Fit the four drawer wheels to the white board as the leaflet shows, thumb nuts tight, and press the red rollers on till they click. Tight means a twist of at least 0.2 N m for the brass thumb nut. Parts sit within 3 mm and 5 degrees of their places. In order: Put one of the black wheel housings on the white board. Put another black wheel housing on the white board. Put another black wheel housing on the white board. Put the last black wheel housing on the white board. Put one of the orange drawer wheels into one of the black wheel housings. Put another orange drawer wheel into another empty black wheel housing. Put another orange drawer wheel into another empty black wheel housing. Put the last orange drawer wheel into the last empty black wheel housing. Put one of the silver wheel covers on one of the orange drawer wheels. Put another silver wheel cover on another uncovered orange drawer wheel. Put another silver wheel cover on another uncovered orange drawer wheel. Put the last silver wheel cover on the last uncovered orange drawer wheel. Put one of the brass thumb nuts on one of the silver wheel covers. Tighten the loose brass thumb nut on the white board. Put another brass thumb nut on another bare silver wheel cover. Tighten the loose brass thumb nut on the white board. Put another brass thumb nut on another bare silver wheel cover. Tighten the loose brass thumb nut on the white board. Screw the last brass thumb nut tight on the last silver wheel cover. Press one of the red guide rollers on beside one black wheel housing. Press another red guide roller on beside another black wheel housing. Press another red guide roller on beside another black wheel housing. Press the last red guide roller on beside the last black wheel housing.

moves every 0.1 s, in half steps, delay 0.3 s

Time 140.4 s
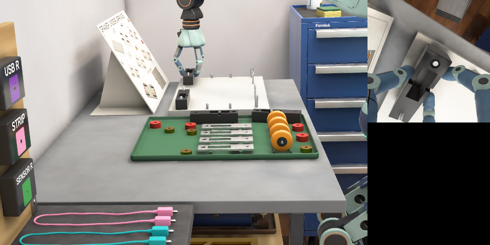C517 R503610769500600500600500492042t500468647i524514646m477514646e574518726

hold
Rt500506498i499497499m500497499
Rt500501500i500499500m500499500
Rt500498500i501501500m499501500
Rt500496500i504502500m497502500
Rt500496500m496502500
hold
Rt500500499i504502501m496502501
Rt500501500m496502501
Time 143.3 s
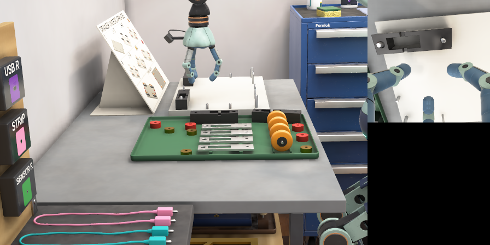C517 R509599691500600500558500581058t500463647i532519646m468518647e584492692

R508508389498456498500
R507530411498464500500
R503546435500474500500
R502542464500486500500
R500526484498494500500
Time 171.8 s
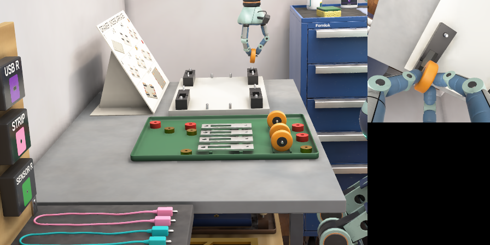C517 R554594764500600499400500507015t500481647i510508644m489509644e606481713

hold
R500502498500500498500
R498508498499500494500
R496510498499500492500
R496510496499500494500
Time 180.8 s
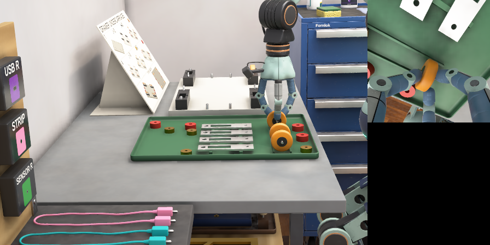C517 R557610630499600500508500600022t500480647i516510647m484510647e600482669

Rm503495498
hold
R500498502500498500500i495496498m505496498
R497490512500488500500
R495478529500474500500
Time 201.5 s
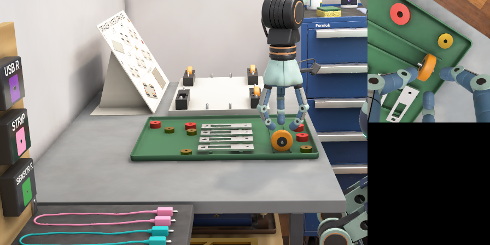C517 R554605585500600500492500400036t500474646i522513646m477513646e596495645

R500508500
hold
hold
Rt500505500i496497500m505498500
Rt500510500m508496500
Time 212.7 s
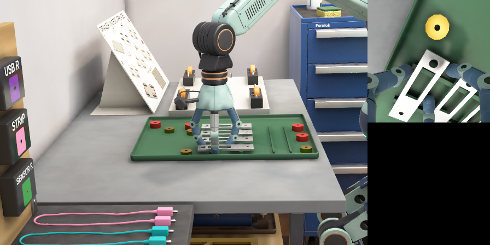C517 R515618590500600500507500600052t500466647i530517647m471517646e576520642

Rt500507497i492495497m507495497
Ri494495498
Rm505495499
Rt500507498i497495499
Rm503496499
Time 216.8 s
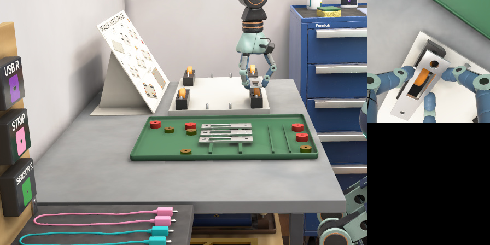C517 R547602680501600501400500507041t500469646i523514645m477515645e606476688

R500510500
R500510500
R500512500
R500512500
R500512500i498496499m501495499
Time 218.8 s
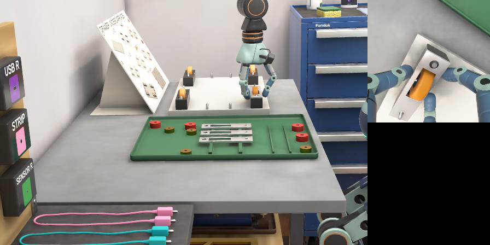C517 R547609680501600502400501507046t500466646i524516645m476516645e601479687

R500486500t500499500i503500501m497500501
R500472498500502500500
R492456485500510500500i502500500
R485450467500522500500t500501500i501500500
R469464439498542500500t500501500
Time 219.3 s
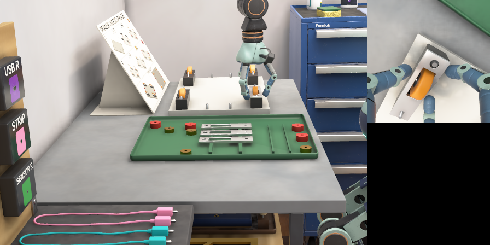C517 R547608680501600502400501507054t500465647i529518646m470518646e602479688

R459484412498560500500
R448494393498574500500
R443500383498584500500
R443512383498588500500
R443522383498590502500
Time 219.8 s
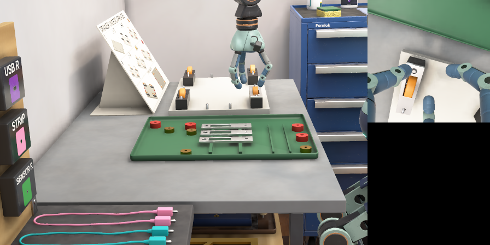C517 R541598667501600501407500536055t500465647i531518646m470518646e603478684

R443536381498590502500
R446546387496588502500
R454548408498574502500
R465544431498556502500
R479530458498534502500
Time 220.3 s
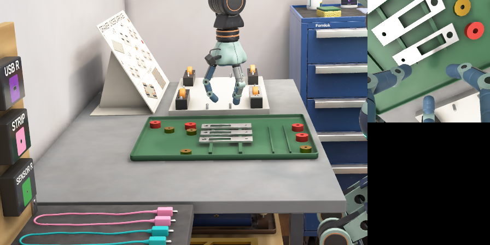C517 R525603635501600501463499593055t500465647i531518646m470518646e588491669

R490516483498516502500
R497506494
hold
hold
hold
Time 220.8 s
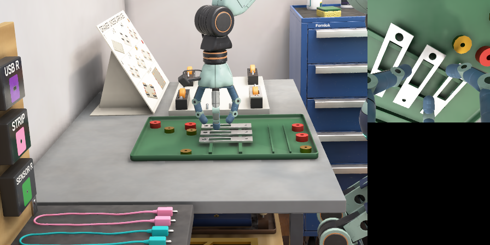C517 R517612619500600501507499600055t500465647i531518646m470518646e580503659

R500504502
R500510500
R500516500
R500518502500502500500
R500518502
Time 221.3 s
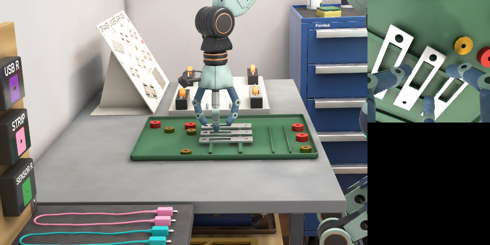C517 R517613619500600500507500600055t500465647i531518646m470518646e579503659

R500518500
R500514500
hold
R500502500
Rt500505500i496498500m504498500
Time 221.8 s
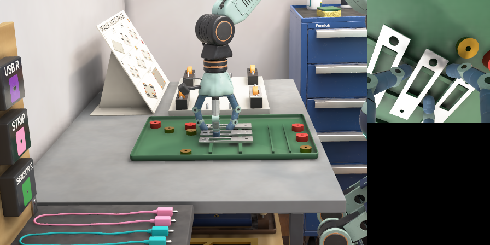C517 R518617619500600500508500600055t500465647i531518646m470518646e578505658

hold
Rt500505500i496498500m504498500
Rt500501500i499499500m500499500
Rt500504499i496497499m504497499
Rt500507497i493495497m507495497
Rt500507498
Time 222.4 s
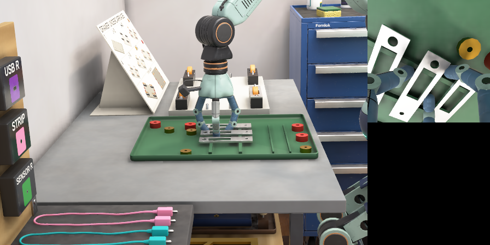C517 R518618619500600500508500600048t500468647i528517647m473516646e578506658

Rt500508498i494495498m506495498
Ri496495499
Rm503495499
Rt500507498i496496499m504495499
R500498500
R500488500
R500478504
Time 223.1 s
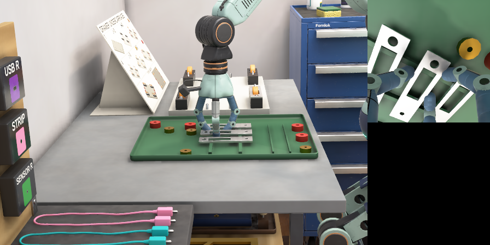C517 R518618619500600500508500600041t500469647i523515645m477515645e578506658

R506464515500504500500
R510454535500508500500
R517448565500516500500
R524448592500522500500
R530452609500526500500
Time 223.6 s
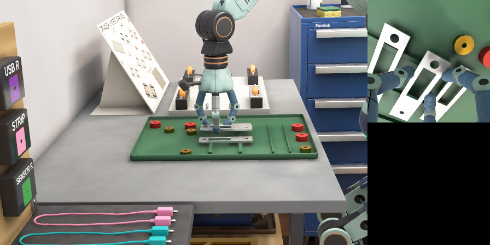C517 R518613621500600500509500600040t500469647i522515645m478515646e580503659

R532458617500530498500
R535472621500534498500
R535486625502536498500
R534494627502536500500i498495499
R533498625502536500500
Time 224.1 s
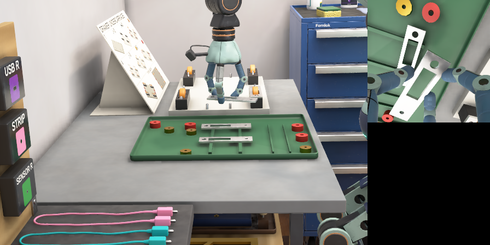C517 R525600645499600499529501596040t500469647i522515645m478515646e590488674

R533500623502538498500
R533502625502542498500
R531502623500542500500
R533500623500542500500
R533500625502542500500
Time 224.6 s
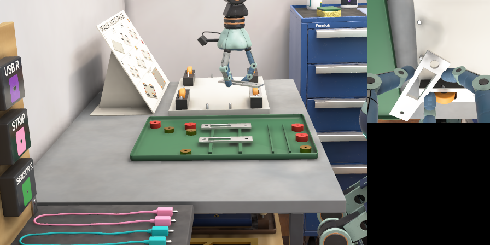C517 R534598679500600499560501580040t500469647i522515645m478515646e601479688

R534500627502544498500
R533500625502544498500
R533500623502544500500
R533500625502544500500
R534502627502542498500
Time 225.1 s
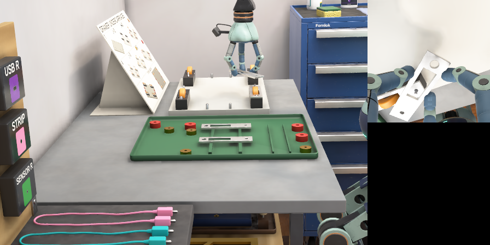C517 R544598713500600499587501550040t500469647i522515645m478515646e606477697

R531502621502540498500
R530500617502538500500
R526500598502532500500i498494498m503495498
R520502572502522500500
R511508543502514500500
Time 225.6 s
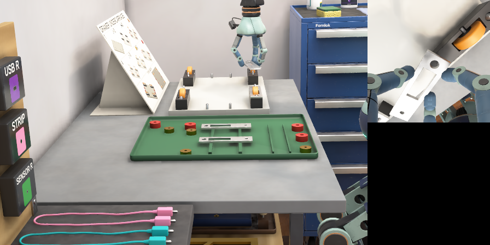C517 R553598746500600499599500512040t500469647i522515645m478515646e606479707

R504514520
hold
hold
hold
R500500500
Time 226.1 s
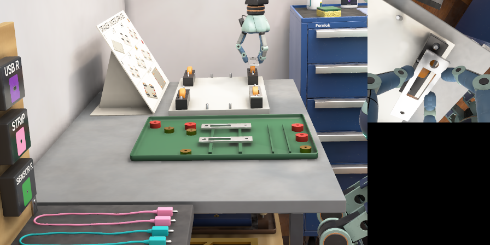C517 R558600762500600499600500492040t500469647i523514645m478515645e605482715

R498504504
R499506508
R499506510500502502500
R499504510
R499504510m502494499
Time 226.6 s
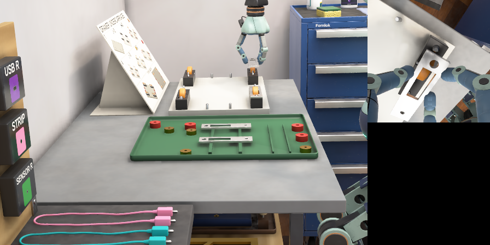C517 R557601763500600500600500493040t500469647i523514645m478515645e604482715

R499506508498500500500
R501510506
R500510502
R500510500
R500510500
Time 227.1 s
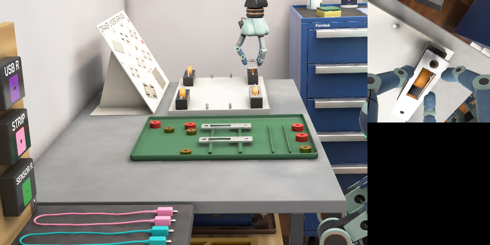C517 R557602766499600499600501492040t500469647i523514645m478514646e603483717

R500512500
R500512500
R500512500
R500512500
R500512500i498496499m502494498
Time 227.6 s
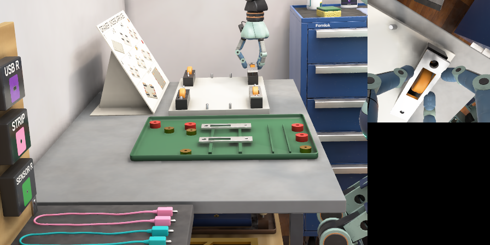C517 R557606766499600499600501492040t500469647i523514645m478514646e602485718

R500510500
R500510500
hold
hold
R500500500i496497499m503497499
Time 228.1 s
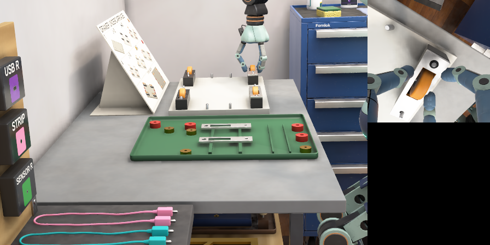C517 R557609766499600499600501492040t500469647i523514645m478514645e601486719

hold
hold
hold
Rt500507498i498496499
Rt500503500i499498500m501498500
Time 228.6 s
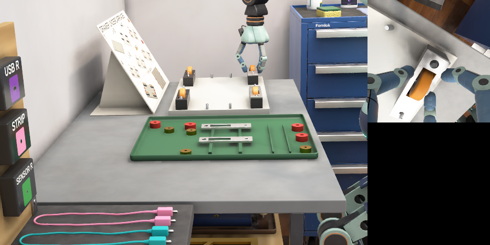C517 R557609766499600499600501492040t500469647i522515645m479515645e601486720

Rt500499500i501500500m499500500
Rt500497500i503501500m497501500
Rt500495500i504502500m496502500
Ri504502500m496502500
Rt500498500i504502500m496502500
Ri504501501m496501501
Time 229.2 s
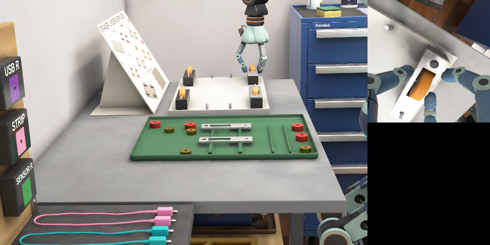C517 R557609766499600499600501492042t500467647i522516645m478516645e601486720

Ri504501501m496501501
R500490500i504500501m496500501
R500478500
R497462486500496500500
R491454469500490500500t500499499i502501500m498501500
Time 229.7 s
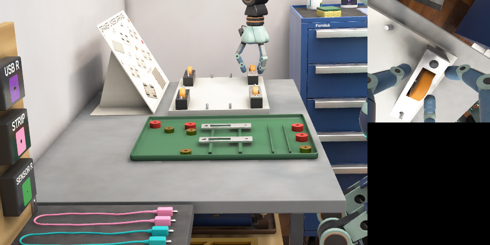C517 R557609766499600499600501492053t500464647i528518646m472518646e601486720

R482462440500480500500
R475480412500470498500t500499500
R469492393500462500500
R465498379500456500500
R465498373498454500500
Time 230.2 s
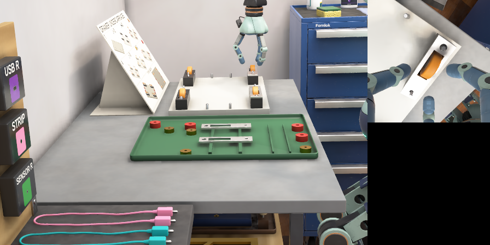C517 R555600759499600499600501500057t500463646i531518646m469518646e604481713

R463500373498454500500
R463500375500454500500
R463500373500452500500
R463500373498454500500
R463500373498454500500
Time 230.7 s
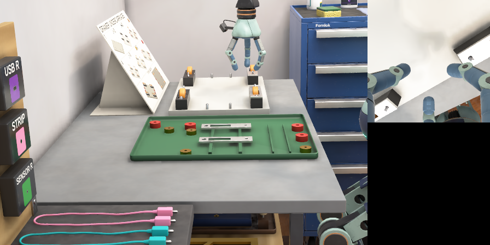C517 R546599727499600499592501539058t500463647i532519646m468519646e606478701

R463500373498454500500
R465500373498454500500
R464500371498456500500
R463502373498458500500
R463510375500458500500
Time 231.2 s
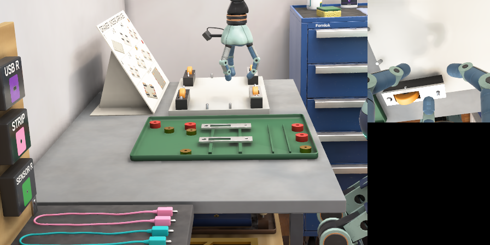C517 R536598693500600500567500574058t500463647i532519646m468519646e602479692

R463520375500460500500
R463532375498462500500
R465542379498464500500
R469548397498470500500
R476546422498480502500
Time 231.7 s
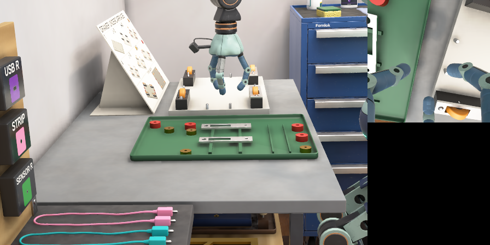C517 R526600659500600501532499595058t500463647i532519646m468519646e592485680

R485534453498488502500
R494518479498494500500
R497506492
hold
hold
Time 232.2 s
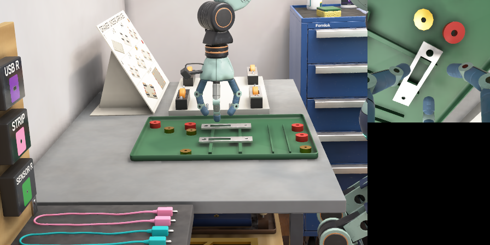C517 R519611635500600501509499600058t500463647i532519646m468519646e582497667

R500506500
R500510500
R500516502
R500520504
R500520502
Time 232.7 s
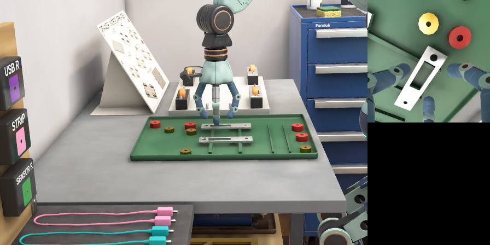C517 R519613634500600500508500600058t500463647i532519646m468519646e581498666

R500518500
R500512500
R500506500
hold
Rt500505500i496498500m504498500
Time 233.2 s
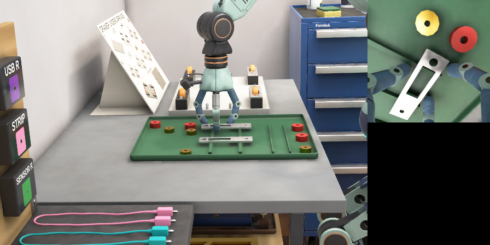C517 R519617634500600500508500600058t500463647i532519646m468519646e579501666

hold
Rt500505500i496498500m504498500
Rt500505500i496498500m504498500
Rt500502500i499499500m501499500
Rt500505498i495497498m505497498
Rt500507497i492495497m507495497
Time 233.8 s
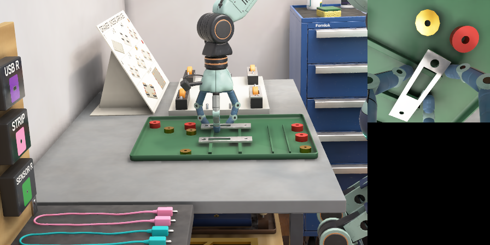C517 R519618634500600500508500600050t500467647i529517646m471517646e579501666

hold
Rt500507498
Ri497495499m504495499
Ri498495499
R500498500m503495499
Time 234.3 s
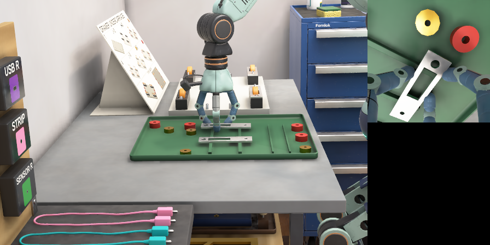C517 R519618634500600500508500600042t500469646i523516645m476515645e579501666

R500490500
R500478504
R498464516500506502500i499494499m502495499
R496454535500512500500
R493450565500522500500
R488450592500532500500m501494499
R486452612500540500500
